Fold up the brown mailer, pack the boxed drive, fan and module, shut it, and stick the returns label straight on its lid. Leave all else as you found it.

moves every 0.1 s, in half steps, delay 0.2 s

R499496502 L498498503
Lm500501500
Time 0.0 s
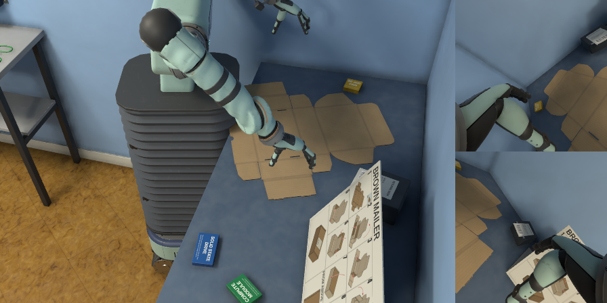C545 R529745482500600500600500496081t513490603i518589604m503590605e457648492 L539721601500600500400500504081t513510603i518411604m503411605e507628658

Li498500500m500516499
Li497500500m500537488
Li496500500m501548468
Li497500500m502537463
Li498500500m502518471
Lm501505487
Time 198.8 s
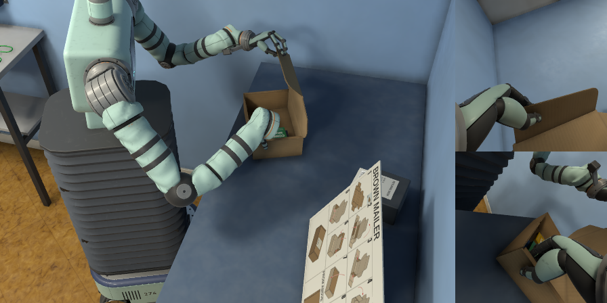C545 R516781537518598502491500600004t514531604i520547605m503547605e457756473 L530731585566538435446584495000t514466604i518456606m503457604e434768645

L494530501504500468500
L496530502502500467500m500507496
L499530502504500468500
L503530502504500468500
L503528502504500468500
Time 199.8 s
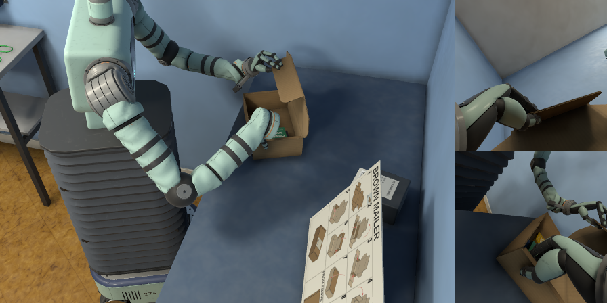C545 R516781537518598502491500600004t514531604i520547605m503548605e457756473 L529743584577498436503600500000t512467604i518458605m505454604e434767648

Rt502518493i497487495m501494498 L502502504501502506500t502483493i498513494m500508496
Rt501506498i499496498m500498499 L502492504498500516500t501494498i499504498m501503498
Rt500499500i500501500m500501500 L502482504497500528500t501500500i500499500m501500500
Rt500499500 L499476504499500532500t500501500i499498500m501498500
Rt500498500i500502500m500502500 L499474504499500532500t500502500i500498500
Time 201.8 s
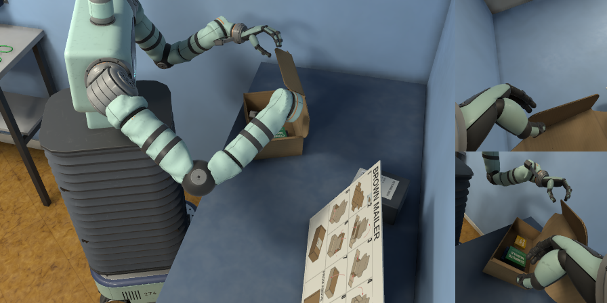C545 R522756530484599507520496598030t513518605i518560605m503560605e470737466 L524729591559547435433574493030t513482605i517440605m503439605e431769646

R518470483506528522500 L507506520500496520500
R518476486507530518500 L510510523500496520500
R520482487508532513500 L510510523498494519500
R518488489507532510500 L510510523498494519500
R517492490507534508500 L512510524498496519500
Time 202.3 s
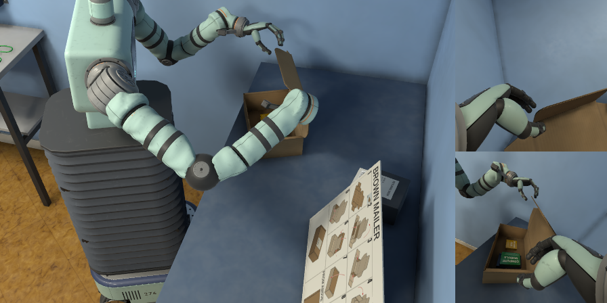C545 R527748526467593518542498591030t513518605i518560605m503560605e473730463 L526731595552556436422561491030t513482605i517440605m503439605e434767649

R518494493508534506500 L512510524498496519500
R516496495506534505500 L510510523498494519500
R516498495506536505500 L510512523498494519500
R516496495508536503500e485516496 L510512523498496519500
R516498495508536503500 L510510523498496519500
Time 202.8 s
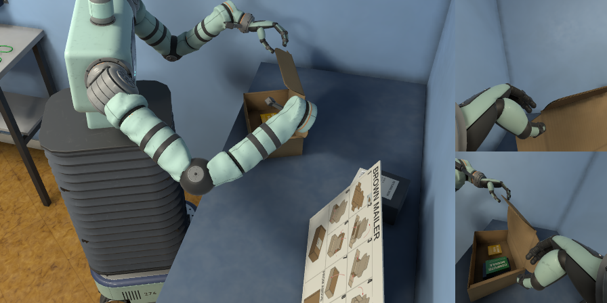C545 R534746524468587537572497570030t513518605i518560605m503560605e470731460 L530736602543565437411544485030t513482605i517440605m503439605e438764651

R516498495508536503500 L512510524500494520500
R516498495508534503500 L512510524500494520500
R516498495508534503500 L513510522500496517500
R516498495505536504500 L512512524500496517500
R515498496506536505500 L510512523498494519500
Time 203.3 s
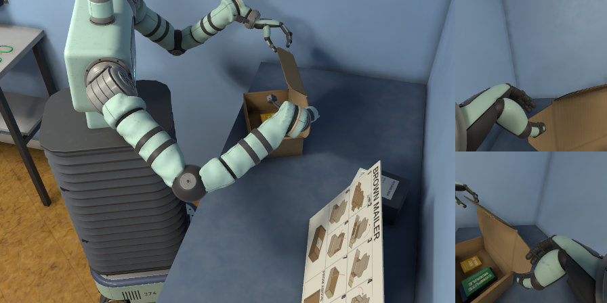C545 R539746523480583553591496541030t513518605i518560605m503560605e465734458 L533740609533571438406526480030t513482605i517440605m503439605e442760654

R515498496508534503500 L510510523498494519500
R515498496508534503500i500501500 L510510523498496519500
R515498496508536503500 L512512524498496519500
R514498498505534504500 L512510521500496517500
R507498500503520502500 L505504514500496510500
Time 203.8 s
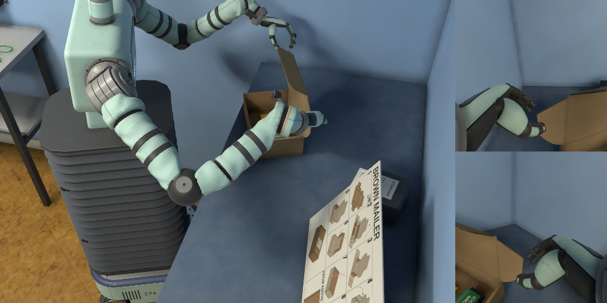C545 R545746521496578562600498508030t513518605i518560605m503560605e463735456 L537744615522575438403508476030t513482605i517440605m503439605e446756657

R500496500 L499498504500498503500
hold
hold
R498510516 L499510484500500500500
R499524532e508526526 L502524471e500518473
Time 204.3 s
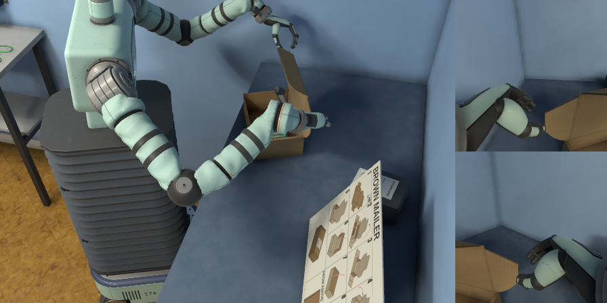C545 R548746521505576564600500492030t513518605i518561605m503560605e462735456 L538746618517577438404500473030t513482605i517440605m503439605e449753659

R500528537500498500500 L502528467500498500500
R498526536 L501526468
R496514522 L500514480
L496502495
R497496500
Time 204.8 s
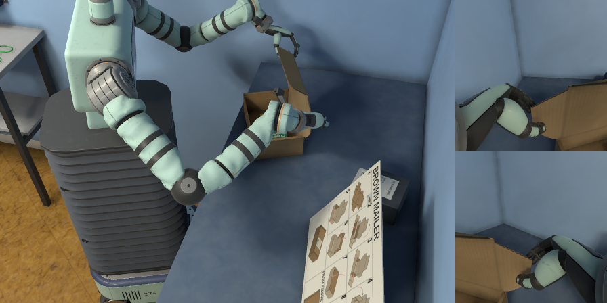C545 R548752528504576564600501493030t513518605i518561605m503560605e464741461 L539752611517577438404500473030t513482605i517439605m503439605e448757653

hold
Rt500504500i500498500m500497500 Lt500497500i500502500m500503500
Rt500506500i500496500m500495500 Lt500495500i500504500m500505500
Rt500506500m500495500 Lt500495500m500505500
Rt500505500i500496500m500495500 Lt500495500i500504500m500505500
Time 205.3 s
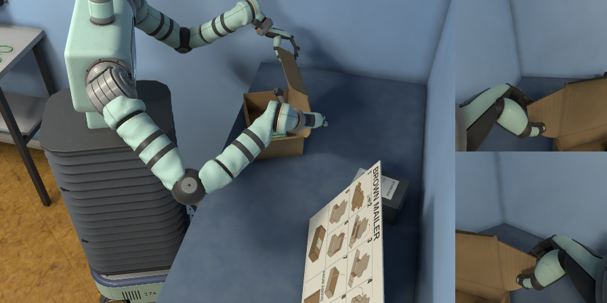C545 R548753529504577564600500493029t513518605i518560605m503560605e464741462 L539753610518577438404500473029t513481605i517440605m504440605e448757653

Rt500505500i500496500m500495500 Lt500496500i500504500m500505500
Rt500505500i500496500m500495500 Lt500496500i500504500m500505500
Rt500505500i500496500m500495500 Lt500496500i500504500m500505500
Rt500505500i500496500m500495500 Lt500496500i500504500m500505500
Rt500505500i500496500m500495500 Lt500495500i500504500m500505500
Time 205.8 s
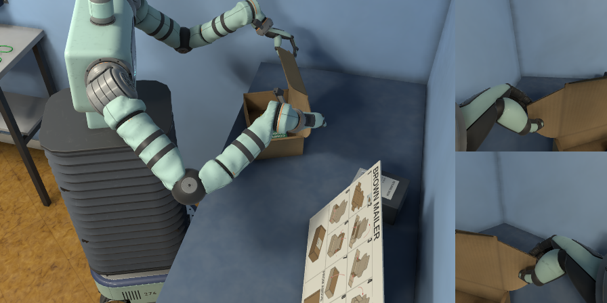C545 R548753529504576564600500493014t513526605i518554605m503552605e464741462 L539753610518577438404500473015t513475605i517446605m504448605e448757653

Rt500505500i500495500m500495500 Lt500495500i500504500m500505500
Ri500495500m500495500 Lt500495500i500504500m500505500
Rt500500499i500495500m500499499 Lt500495500i500504500m500505500
Ri500495500m500500499 Lt500500499i500505500m500500499
Rt500500499i500495500 Lt500500499i500505500m500500499
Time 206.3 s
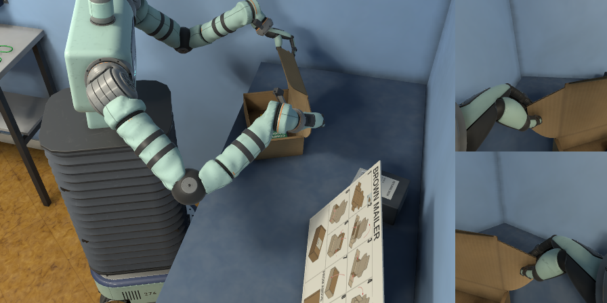C545 R548753529504576564600500493003t513532605i518548605m503546606e464741462 L539753610518577438404500473004t513469605i517451605m503454606e448757653

Rt501511497i499496498m500496499 Lt500497499i500503500m500503499
Rt502519494i499492496m500493498 Lt501489497i500504498m500506498
Rt502524490i499489493m501491496 Lt502481493i499508495m500508497
Lt502476490i499511494m501509496
Rt502521491i498488494m501490495 Lm501509495
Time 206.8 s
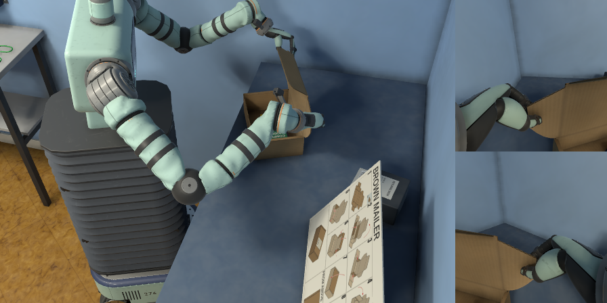C545 R548753529504577564600500493000t513533604i518544605m503546606e464741462 L539753610517577438404500473000t513468605i517456605m503455606e448757653

Rt502520491 Lm501510495
Lt503479491
hold
hold
R494498498500514500500 L494498501500486500500
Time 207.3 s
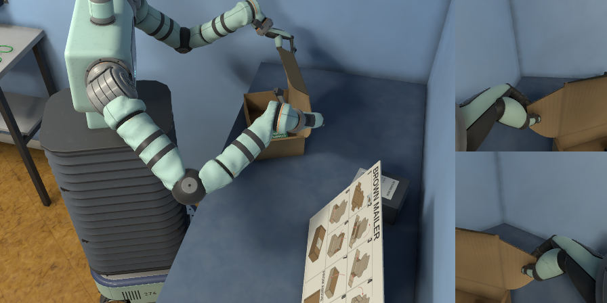C545 R548753529504577564600500493000t513535604i516544605m504545606e464741462 L539753610517577438404500473000t512466604i517456605m503455606e448757652

R488498499500530500500 L490498500500470500500
R483496500500534500500 L484498498500466500500
R479496502500534500500 L479498494500466500500
R475496506500534500500 L476498492500464500500
R472496511500534500500m500489494 L474498488500464500500
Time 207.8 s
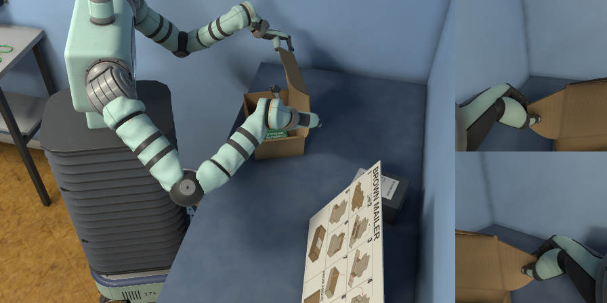C545 R546753529515576563597500476000t513534604i515544604m504546606e462744463 L538753610528577442410500457000t512466604i517456604m503455606e446760649

R469498514500534500500 L472498481500466500500e494514461
R467496520500534500500 L471496476499466502500e500508470
R468496526500534500500t505519492m499487493 L474496471499466502500m501512494e505504466
R472498531500534500500 L480498467500466500500e507502460
R475498534499534502500 L484498465500466500500i500513494e511498456
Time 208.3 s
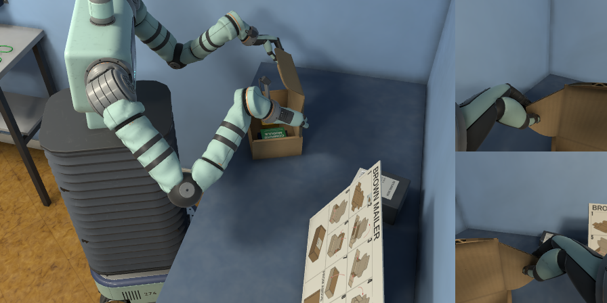C545 R540752530536577554583500445000t511535604i515544605m505546606e460751469 L531752607546577455430500429000t511465604i517455605m503454607e443765639

R480498537500534503500m503490494 L488498463500468500500m503508496e514496448
R485500544502532501500 L492498457500468500500e514496435
R488498546500530500500e499526602 L496498455499470502500e512494427
R492498534500518500500e496516572 L497498468499482502500t499479490i500515493m500507496
hold
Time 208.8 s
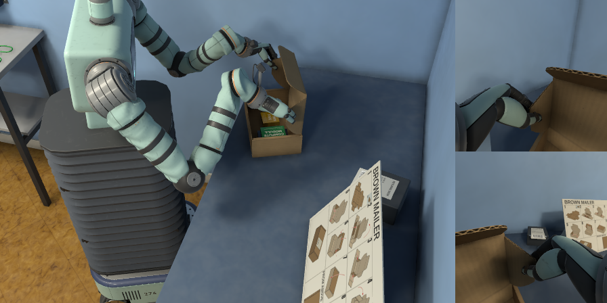C545 R534752538551576539561500421000t513534604i515545605m504544604e461761490 L528752598558577473457501410000t515466605i516454605m504457605e445765625

Lt497480491i500514494
hold
R498498506t500515494i502489496m500493497 L500498497498504499500t498485494i500511496m501505498
R501498498502490501500t500505498i501496499m500498499 L502498504498512499500t499495498i500504499m500502499
R504496491500482500500t500499500i499500500m500501500 L503496512497518500500t500501500i499500500m500499500
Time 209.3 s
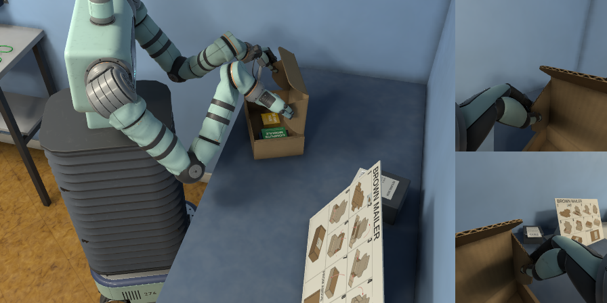C545 R534752541555576534553500415000t515534604i515546605m505544604e460763499 L528752595560577478465501406000t515465604i517453605m503457605e446765619

R505496486500478500500i499501500m500502500 L502496517499520502500t500501500i499499500m500498500
R505498484500478503500t500498500i499502500m500503500 L502498517500522500500t500501500i500498500m500497500
R506498482500480503500t500498500i499502500m500503500 L503498520500520500500t500502500i500497500m500497500e504496555
R506496482500480500500t499494500i499506499m500506500e504478445 L502496521500518500500t500506500i500494500m500493500e506492559
R506496482500482500500t499489500i501511499m500509500e502478444 L503496522500520500500t499511500i500488499m500488500
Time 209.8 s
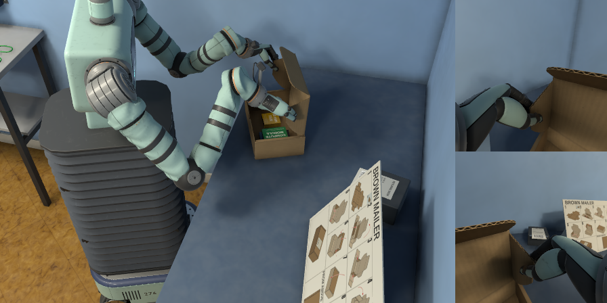C545 R535752538549577541564500423002t515532605i515548606m505545604e460761489 L528752598557577470453500412002t516467605i517451606m503455605e446765627

R506496482500482500500t498484500i501515500m500512501 L503496520498520499500t498515500i501485500m500485500
R506496482500482500500t499481500i501518501m499514501 L502496521498518499500t498518500i501483500m500485500
R504494481501480498500t499480500i501519501m499516501 L502494521500518500500t498519500i501483500m500482500
R500490483501474498500t500480500i502519500m499519501 L496490519500526500500t499520500i500482500m500480500
R495484484500468500500t500482499i502516499m500520500 L491486516500532500500t500518500i500482499m500480500
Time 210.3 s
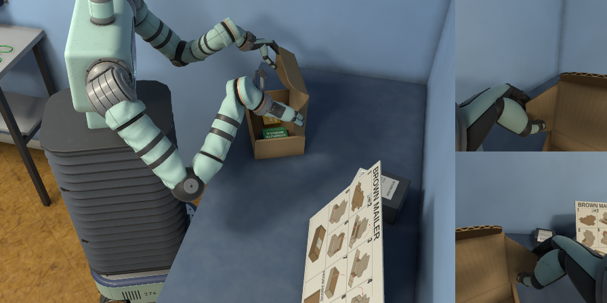C545 R537752533541577549577500436031t513517605i516563605m504559605e460755476 L529752604550576460438500422032t514482605i517436606m503439605e446763641

R494482485500464500500t500484498i501511499m500520499 L489484514500536500500t500517498i500486498m500482499e496478559
R492484487500464500500i500507499m500514499 L490482513499536502500e496474559
R494486491503464500500i500506499 L494486511497536500500
R499488494507464500500 L498488509494536498500t500503499
R503492500509466502500 L502492501490534500500
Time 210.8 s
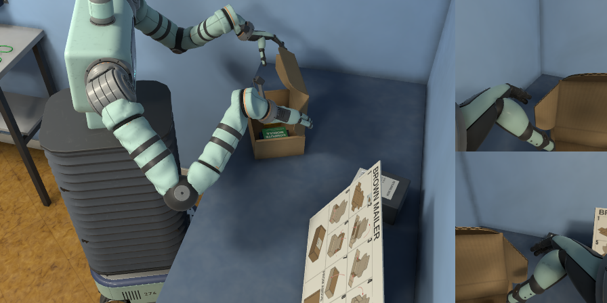C545 R536750529526577559591500459079t513493604i517585605m504585606e458748462 L528750607538577448419500441080t513506604i518413605m503414605e444758656

R506496505512468501500 L507496498487532500500
R508498509516468502500 L511498496484532498500
R510500510516468502500 L513498492484532498500
R510500513516468502500 L512500491483532500500
R510500513516468502500 L512502491483532500500
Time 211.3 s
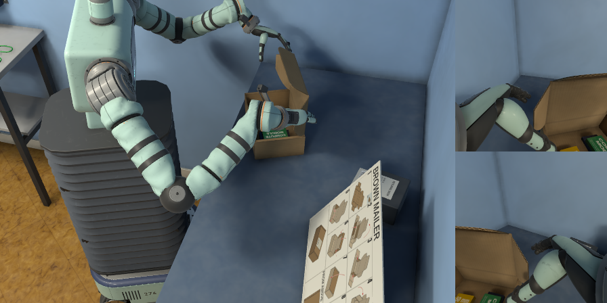C545 R537748530502570571600504494081t513490603i517590604m504590605e457743458 L529748607516570431403497474081t513510603i518411604m503410605e443754664

R510502513516468502500 L514502491483532500500
R512500514515468504500 L514500491483532500500
R510500513513468502500 L513500492486532499500
R510500510512466501500 L514500495488532499500
R512500507509466502500 L512500497493534500500
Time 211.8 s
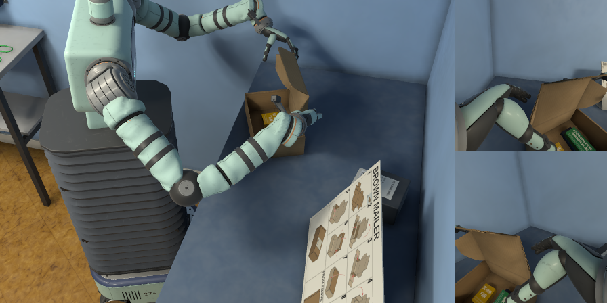C545 R540748534476558578596505526081t513490603i517590604m504590605e463743463 L532749604492558419400495506081t513510603i518411604m503410605e447751663

R514500505506466502500 L513500500494534501500
R513500502503464500500 L513500502496534499500
R514500501500464500500 L515500504498536499500
R516500499500466500500 L515500504500536500500
R513498500500468500500 L512498504500532500500
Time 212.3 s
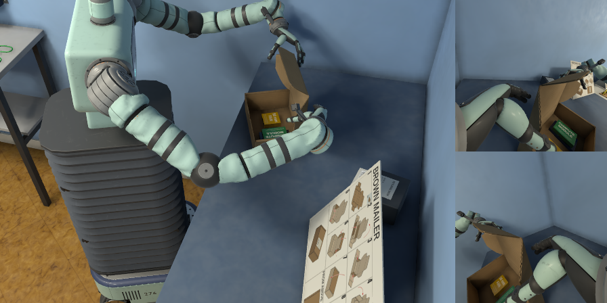C545 R543749535450551570582503557081t513490603i517590604m504590605e476737474 L536749603465551422408497539081t513510603i518411604m503410605e459744658

R504498501500480500500 L503496502500520500500
R497496500
L496496499
hold
hold
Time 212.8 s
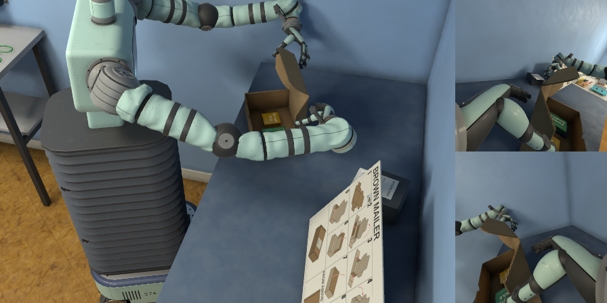C545 R546750535435550557567502574081t513490603i517590604m504590605e486727487 L538750604448551431419497559081t513510603i518411604m503410605e470733651

hold
hold
hold
hold
hold
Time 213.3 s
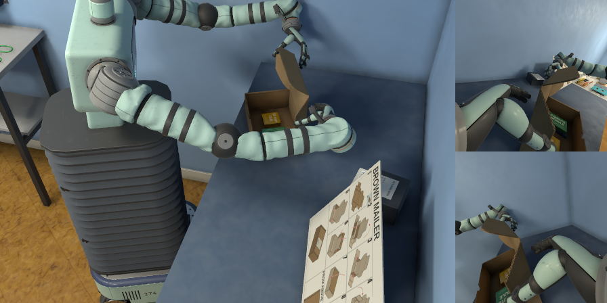C545 R546750535435551557567503574081t513490603i517590604m504590605e486727487 L538750604448551431419497559081t513510603i518411604m503410605e470733651

hold
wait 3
R487504508500498497500 L489504492500502497500
R476510515501498496500 L483512482499504494500
R475510516501498496500 L483512480
R479508514 L485508484
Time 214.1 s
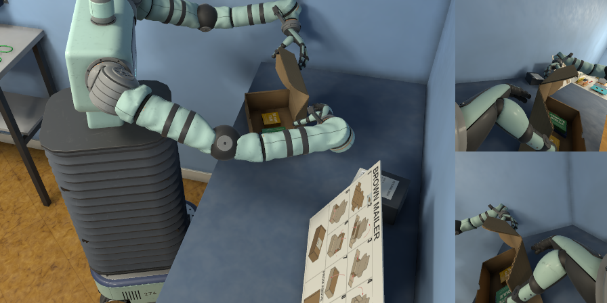C545 R545751536436552556567502575081t513490603i517590604m504590605e486728486 L537751603448552432420498560081t513510603i518411604m503410605e469734651

R488504509 L490502490
L494500498
hold
hold
hold
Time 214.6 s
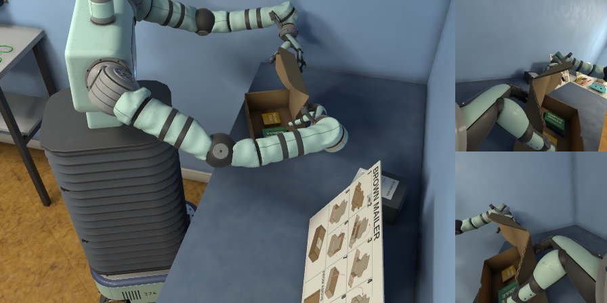C545 R542753538436552556566501575081t513490603i517590604m504590605e483733484 L535753600448552432420499560081t513510603i518411604m503410605e467738650

hold
R494496501
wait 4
Rt500508501i500497501m500497500 Lt500492501i500508501m500505500
Rt500510501i500495501m500495500 Lt500490501i500510501m500506500
Lt500491501i500509501m500506500
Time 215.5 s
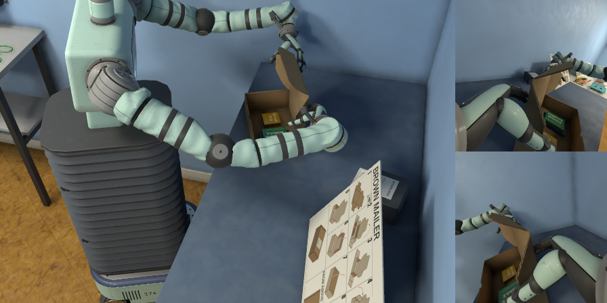C545 R541753538436552556566501575081t513490603i517590604m504590605e483733484 L535753600448552432420499560081t513510603i518411604m503410605e467738651

Rt500501501i500494501m500495500 Lt500498501i500501501m500506501
Ri500499501m500495500 Lm500506500
Rm500495500 Lm500506500
Rt500501500m500495500 Lm500505500
Rt500501500i501500500m500495500 Lt500499500m500505500
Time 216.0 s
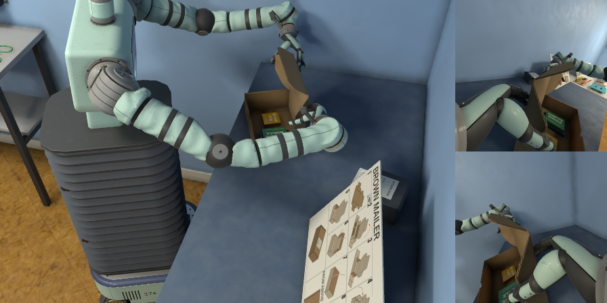C545 R541753538436552556566501575077t513494604i517586605m504583605e483733484 L535753600448552432420499560076t513505604i518415605m503419605e467738651

Ri500501500m500495500 Lt500496501i500503501m500501500
Rt500503501i500501500m499500500 Lt500491501i500506501m500501500
Rt500508502i500498501m499500500 Lt500490502
Rt500510502i500496501 Lm500502500
Rm501498500 Li500506501
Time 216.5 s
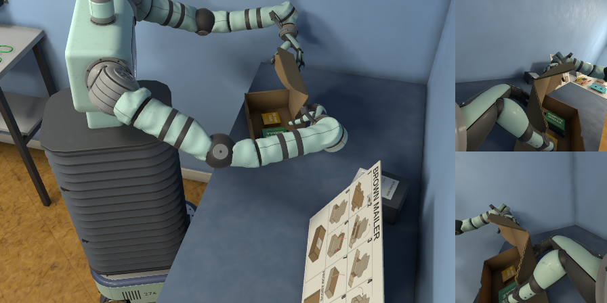C545 R541753538436552556566501575077t513493604i517586605m503578605e483733484 L535753600448552432420499560073t513504604i518416605m503422605e467738651

Lt500491501i500507501m501503500
Rt500506501m501497500 Lt500489501i500508501m501504500
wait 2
R492498504498514499500 L492498494503486500500
R487496508497530498500 L488496489504472498500
R481496508495534496500 L485496486505468496500
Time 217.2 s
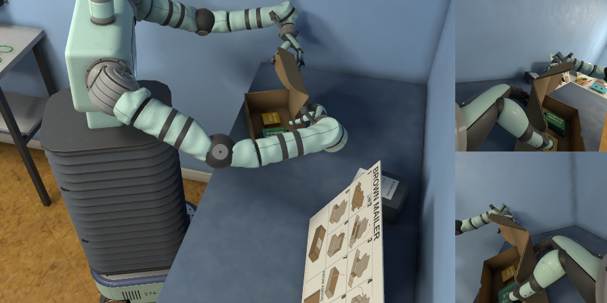C545 R542753538437553557568501574073t513496605i517585605m504579605e483733484 L535753600450552431419499558071t513503604i517417605m503423605e467738651

R483496510497534498500 L487496488505466496500
R487498510497534498500 L490498487504466498500
R490498513497534498500t500508501i500497501m500496500 L491498486503468500500e468530503
R490496513497534498500t500509501i500497501 L491498486503468500500
R490498513496532499500t500510501i500496501m500495500 L492498484506466499500t500491501i500505501m500504500
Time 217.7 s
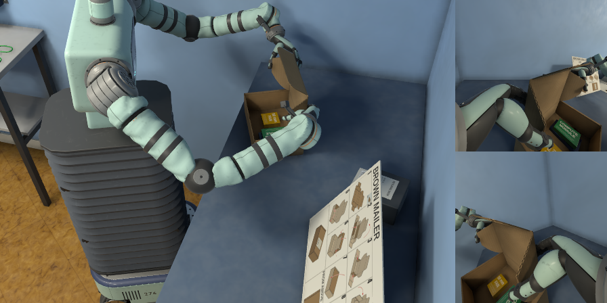C545 R539753541460557572588501548071t512497605i517583606m503578605e470743472 L533753597475557422404499529068t513501605i517419605m503423605e455748658

R490498513496532499500i500495501 L492496484506466499500t500489501i500506501m500507500
R492498514496534499500 L495496484503468500500
R492498514496534499500 L496498485503468500500
R491498516497532498500 L495498484504468498500
R486500515497528490500 L488500486504472491500
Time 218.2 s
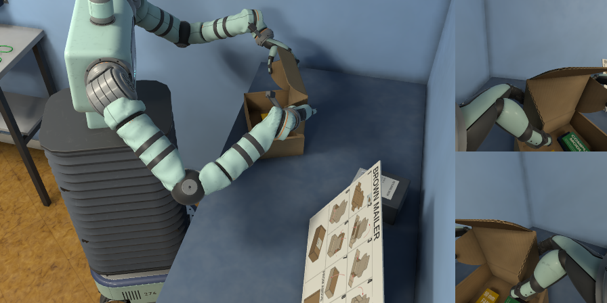C545 R538753544486561578599502517066t512500605i517581607m503576605e463746466 L533753594501560420400498497063t513499605i517422606m503424605e447754658

R480504510498522483500 L481504488506478482500
R474508505499512474500 L474508491506488475500
R470512503500504467500 L470512493507496470500
R470514503498502466500 L469516494508500466500
R470518503498500466500 L469518494508500466500
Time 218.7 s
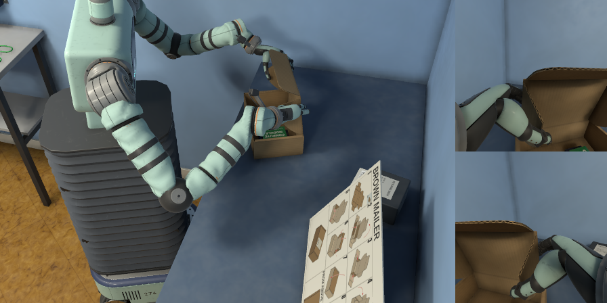C545 R534754545511561578599486497065t512501605i517581606m503575605e454754467 L530754591526562426404514478061t513497605i517423606m503425605e439763653

R472520501499500464500 L472520494508500466500
R474520501496502465500 L475520494508500466500
R476522502496502465500 L475522494508500466500
R476524502499500464500 L476524495508498466500
R479526502499502464500 L479526494508498466500
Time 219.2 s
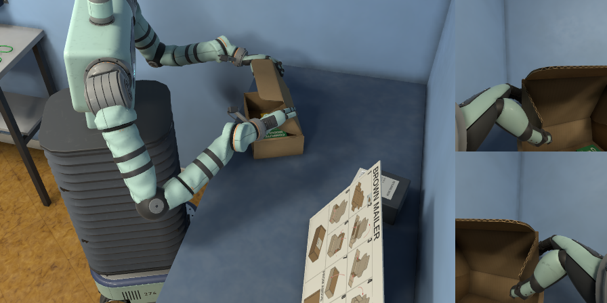C545 R528758545530556577590457496065t512501605i517581606m504575605e438764469 L524759591544556430412543479061t513497605i517423606m503425605e423770650

R480528503498502466500 L479528494508498466500
R480530503498502466500 L481530496508498466500
R483528502500502467500 L484528495507498468500
R490518503499502482500 L491516496504498481500
R496506505498502493500
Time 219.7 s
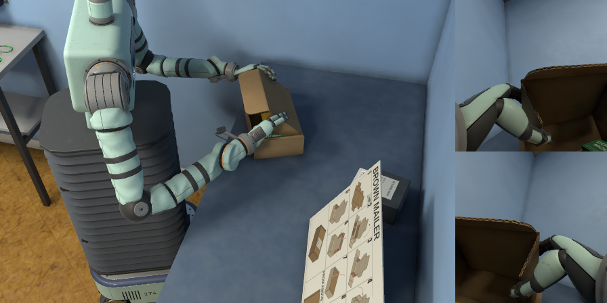C545 R523766544550542576569428494065t512501605i516581606m504575605e426768471 L518766590564542435433572481061t513497605i517423606m504425605e410774646

hold
L500500497
Lt499495500i502502500m499505500
L501498498t500498500i501501500m500502500
L501496498t500501500i500499500m500499500
Rt502506501 L503494500t500501500i499498500
L502492501t500502500i500498500m500498500
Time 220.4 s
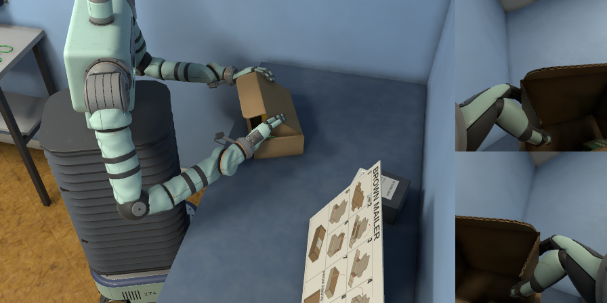C545 R522767544553539576564424494065t512501605i516582606m504575605e424769473 L518767590566539436437576482062t513498605i517423606m504424605e408774644

L488486513t501502500i500497500m500497500
L475478526500500503500t501505500i501494500m500492500
L479478534498502513500t501510499i501492499m500488500
Rt499506500 L492480537495502524500t501510498i501493499
L501480538494502528500t500506499
